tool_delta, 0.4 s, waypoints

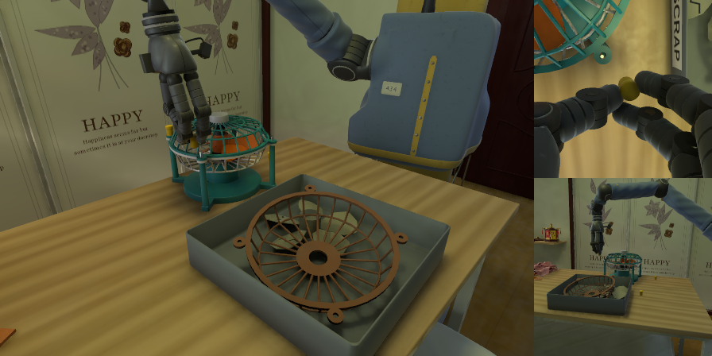R -152 194 614, 13 99 -2, 60 -9 -79, 0, tips 0 -11 176, 15 19 179, -15 1 174. Base. Camera 384, 0 43 90, 100 1 0

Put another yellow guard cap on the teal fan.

R521478509504508456500t500514493i500479491m500496498
